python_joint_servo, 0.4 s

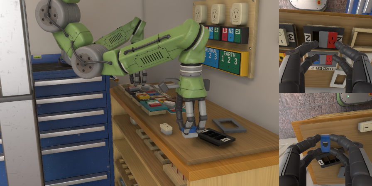R joints 37 -21 46 85 124 142 2, 356 -408 74, 0 -1 -100, 8 100 -1, 17, tips 18 -17 146, 18 17 146, -18 17 146, -18 -17 146. L joints 3 -15 26 105 111 158 20, 395 215 76, -1 0 -100, -3 100 0, 36, tips 18 28 149, 18 -24 148, -18 -23 148, -18 25 148. Torso joints 821. Base. Camera -22 -1155 391, 29 92 -25, 95 -30 -2
right.servo_j([0.652, -0.363, 0.804, 1.488, 2.164, 2.486, 0.028])
right.gripper.move(0.017)
right.move_thumb(0.018, -0.017, 0.146)
right.move_index(0.018, 0.017, 0.146)
right.move_middle(-0.018, 0.017, 0.146)
right.move_ring(-0.018, -0.017, 0.146)
left.servo_j([0.052, -0.261, 0.448, 1.840, 1.945, 2.749, 0.357])
left.gripper.move(0.036)
left.move_thumb(0.018, 0.028, 0.149)
left.move_index(0.018, -0.024, 0.148)
left.move_middle(-0.018, -0.023, 0.148)
left.move_ring(-0.018, 0.025, 0.148)
torso.move(0.821)
base.move(0.000, 0.000, 0.000)

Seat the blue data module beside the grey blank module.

right.servo_j([0.544, -0.498, 0.962, 1.514, 2.094, 2.598, -0.201])
right.gripper.move(0.003)
right.move_thumb(0.018, -0.008, 0.143)
right.move_index(0.018, 0.004, 0.142)
right.move_middle(-0.018, 0.005, 0.142)
right.move_ring(-0.018, -0.005, 0.142)
left.servo_j([0.190, -0.240, 0.534, 1.773, 1.824, 2.882, 0.424])
left.gripper.move(0.083)
left.move_thumb(0.019, 0.050, 0.147)
left.move_index(0.018, -0.050, 0.147)
left.move_middle(-0.018, -0.050, 0.147)
left.move_ring(-0.018, 0.050, 0.147)
